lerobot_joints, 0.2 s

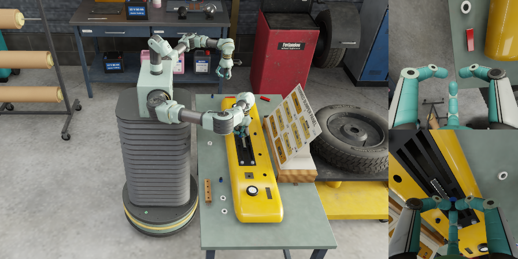R joints 102 34 -104 103 -111 97 97, 493 -155 125, -1 0 -100, -51 86 0, 9, tips 0 -13 131, 11 6 131, -11 6 132. L joints 86 70 -80 102 -131 120 -74, 449 428 138, 0 0 -100, 42 -91 0, 24, tips 0 20 133, 17 -10 133, -17 -10 133. Torso joints 326. Base. Camera 203 -1589 1382, 2 76 -65, 100 -1 2
{"right_j1.pos": 101.9, "right_j2.pos": 34.1, "right_j3.pos": -104.2, "right_j4.pos": 102.7, "right_j5.pos": -111.2, "right_j6.pos": 96.7, "right_j7.pos": 96.6, "right_grip.pos": 7, "right_thumb_x.pos": 0.0, "right_thumb_y.pos": -12.9, "right_thumb_z.pos": 131.3, "right_index_x.pos": 11.0, "right_index_y.pos": 6.2, "right_index_z.pos": 131.5, "right_middle_x.pos": -11.0, "right_middle_y.pos": 6.3, "right_middle_z.pos": 131.8, "left_j1.pos": 86.4, "left_j2.pos": 69.6, "left_j3.pos": -79.5, "left_j4.pos": 101.9, "left_j5.pos": -130.5, "left_j6.pos": 119.7, "left_j7.pos": -73.6, "left_grip.pos": 17, "left_thumb_x.pos": 0.0, "left_thumb_y.pos": 20.3, "left_thumb_z.pos": 132.9, "left_index_x.pos": 17.1, "left_index_y.pos": -9.9, "left_index_z.pos": 132.8, "left_middle_x.pos": -16.9, "left_middle_y.pos": -9.8, "left_middle_z.pos": 132.9, "t1.pos": 325.8, "forward.pos": 0.0, "left.pos": 0.0, "turn_left.pos": 0.0}

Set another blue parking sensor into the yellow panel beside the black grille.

{"right_j1.pos": 102.4, "right_j2.pos": 35.8, "right_j3.pos": -107.0, "right_j4.pos": 88.1, "right_j5.pos": -109.2, "right_j6.pos": 97.0, "right_j7.pos": 79.8, "right_grip.pos": 0, "right_thumb_x.pos": 0.0, "right_thumb_y.pos": -2.7, "right_thumb_z.pos": 124.3, "right_index_x.pos": -2.0, "right_index_y.pos": -1.3, "right_index_z.pos": 120.6, "right_middle_x.pos": 3.7, "right_middle_y.pos": -2.1, "right_middle_z.pos": 119.9, "left_j1.pos": 86.4, "left_j2.pos": 69.6, "left_j3.pos": -79.5, "left_j4.pos": 101.9, "left_j5.pos": -130.5, "left_j6.pos": 119.7, "left_j7.pos": -73.6, "left_grip.pos": 17, "left_thumb_x.pos": 0.0, "left_thumb_y.pos": 20.2, "left_thumb_z.pos": 132.9, "left_index_x.pos": 16.9, "left_index_y.pos": -9.9, "left_index_z.pos": 132.9, "left_middle_x.pos": -16.9, "left_middle_y.pos": -9.7, "left_middle_z.pos": 132.9, "t1.pos": 325.8, "forward.pos": 0.0, "left.pos": 0.0, "turn_left.pos": 0.0}
